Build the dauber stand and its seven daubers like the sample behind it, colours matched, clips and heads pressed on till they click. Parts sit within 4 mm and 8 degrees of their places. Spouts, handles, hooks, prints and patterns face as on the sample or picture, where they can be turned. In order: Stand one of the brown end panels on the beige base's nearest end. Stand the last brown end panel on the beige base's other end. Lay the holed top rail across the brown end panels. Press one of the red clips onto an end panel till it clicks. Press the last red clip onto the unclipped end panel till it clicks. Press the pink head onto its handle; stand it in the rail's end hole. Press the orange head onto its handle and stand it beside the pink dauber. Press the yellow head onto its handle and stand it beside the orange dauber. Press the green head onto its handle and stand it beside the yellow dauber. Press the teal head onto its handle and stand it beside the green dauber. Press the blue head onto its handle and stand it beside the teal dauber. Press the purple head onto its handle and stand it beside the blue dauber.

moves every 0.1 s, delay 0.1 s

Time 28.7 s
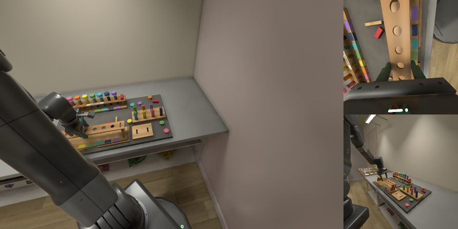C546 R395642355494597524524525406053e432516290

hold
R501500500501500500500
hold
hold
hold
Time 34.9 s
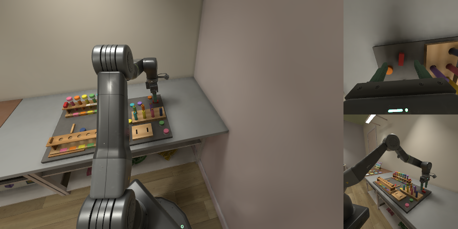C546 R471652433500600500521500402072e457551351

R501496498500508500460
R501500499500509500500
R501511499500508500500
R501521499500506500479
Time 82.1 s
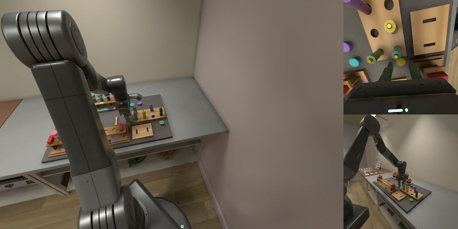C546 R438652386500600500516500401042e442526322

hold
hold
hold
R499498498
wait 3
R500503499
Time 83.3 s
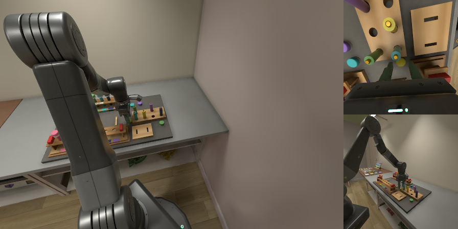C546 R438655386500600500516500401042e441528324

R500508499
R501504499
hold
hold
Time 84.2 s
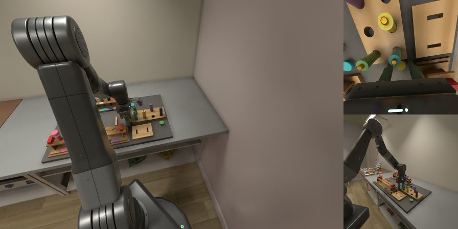C546 R438658386500600500516500401034e440529326

hold
hold
R501495499
R501488499
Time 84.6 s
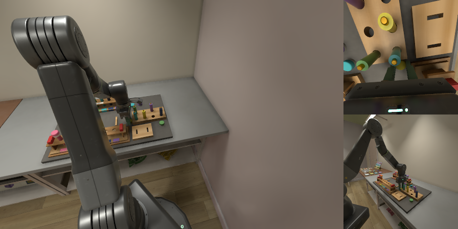C546 R438658386500600500516500401027e440529326

R501476499
R501463499
R505456500
R512454502
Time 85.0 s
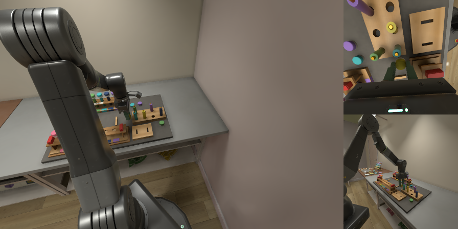C546 R439643387500600500516500401027e444523317

R521461504
R530472507
R535486508
R536500508
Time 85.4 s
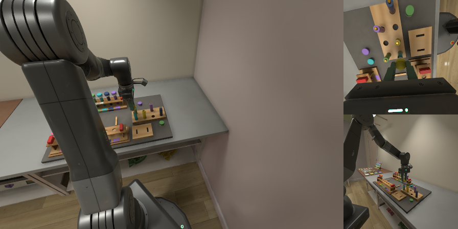C546 R451631390500600500516500401027e450520313

R529508507
R518510504
R508508501
hold
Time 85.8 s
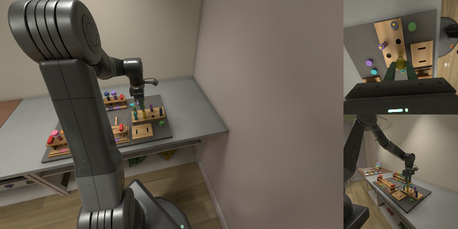C546 R460635392500600500516500401027e453522317

hold
hold
R499502499
R499504499
R499505499
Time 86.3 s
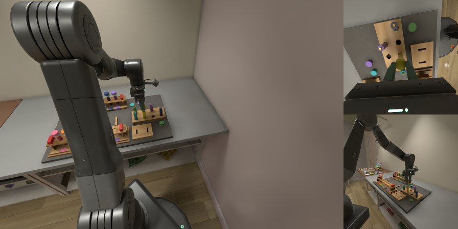C546 R460636392500600500516500401027e453523318

R500506499
R500507498
R500508498
R499511498
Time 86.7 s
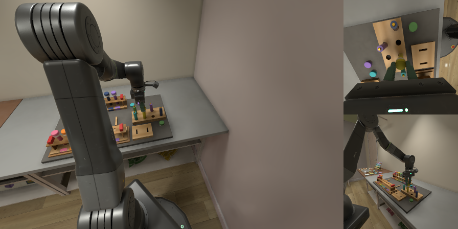C546 R460638392500600500516500401027e453523319

R499513499
R500514498
R500512499
hold
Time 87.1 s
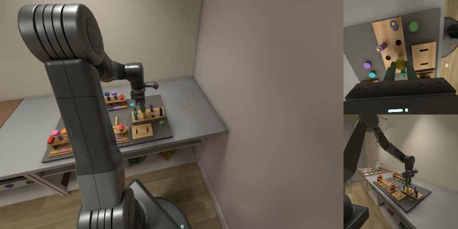C546 R460639393500600500516500401027e452524321

hold
R499504498
R499493498
R499473498
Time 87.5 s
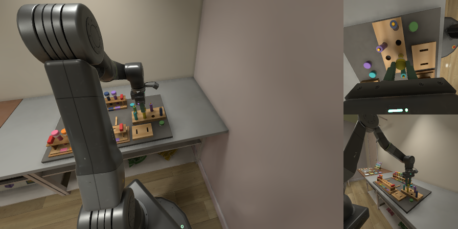C546 R460638392500600500516500401027e452523319

R498454498
R489450493
R478455487
R468465482
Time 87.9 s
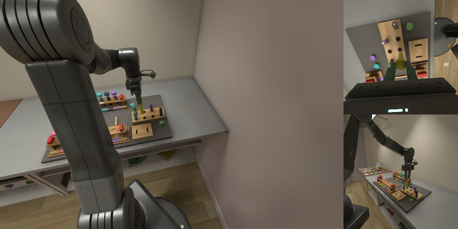C546 R456621390500600500516500401027e453519310

R461475478
R456483476
R454488475
R454493475
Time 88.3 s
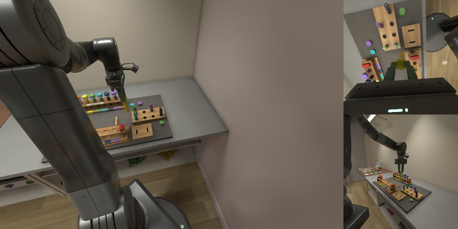C546 R436610380501600500516500401027e449514296

R454496475500501501500
R453499475
R453501474
R454504474
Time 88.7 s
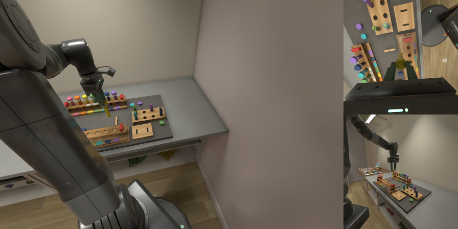C546 R416609369500600500515500401027e445513289

R454506475
R454509476500501500500
R455512476
R459515478
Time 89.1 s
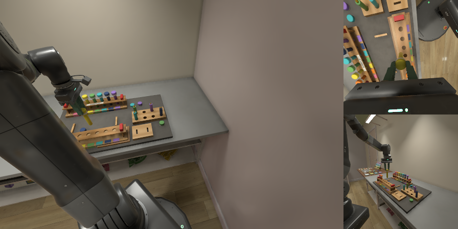C546 R396613358501600500514500401027e439513288

R465516481
R477516487
R489513494
R497507498
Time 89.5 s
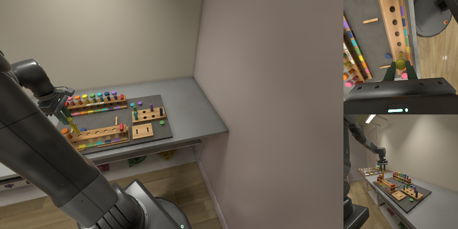C546 R385620352501600500514500401027e434515289

hold
hold
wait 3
R502499500
hold
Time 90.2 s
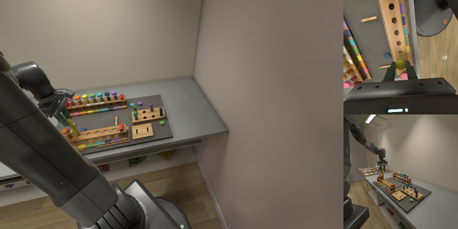C546 R385621352500600500514500401027e433515289

hold
R500500499
hold
R500502499
R501507499
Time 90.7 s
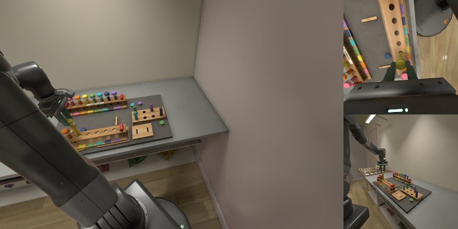C546 R385621352500600500514500401027e433515289

R501510500
R500510500
R500511499
R501515499
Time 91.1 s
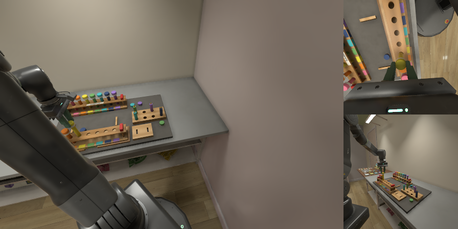C546 R385625352500600500514500401027e431516291

R501517500
R501517499
R500515499
R500510499
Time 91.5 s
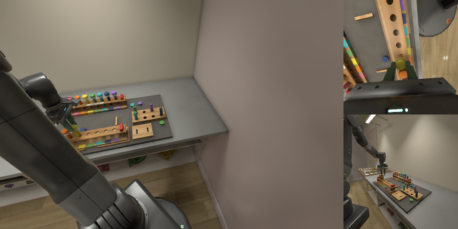C546 R385633352500600500514500401027e428518294

R501505499
hold
R501500500
hold
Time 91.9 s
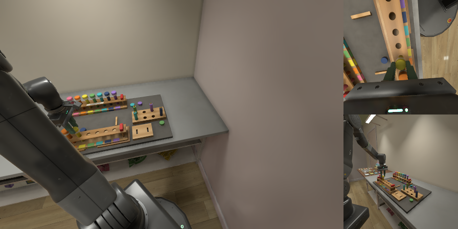C546 R385635352500600500514500401027e427518294

hold
R501500499500500500515
hold
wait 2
R500500500
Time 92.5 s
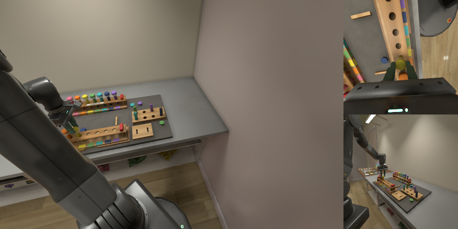C546 R385635352500600500514500401042e427518294

hold
R500495499
R501486499
R505478501
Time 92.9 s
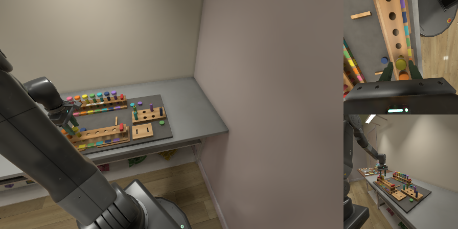C546 R385634352500600500514500401042e429517293

R513474503
R525478507500499500500
R540487511
R548496514500499500500
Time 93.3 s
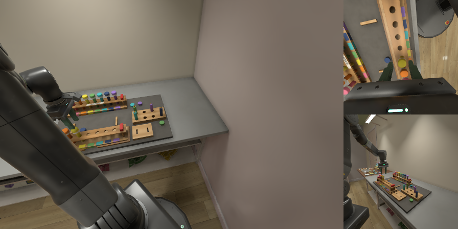C546 R393624355500600500515500401042e437514290

R550502515500498500500
R550506515
R551509514500499499500
R550511514500499499500
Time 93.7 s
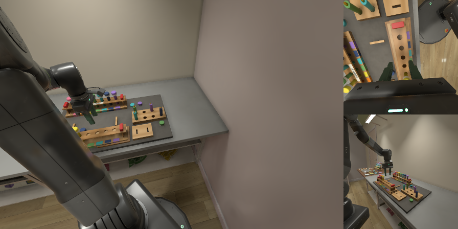C546 R414626362500600500517500401042e443514292

R549512515501498500500
R549513514
R549514514500499499500
R549516514500498499500
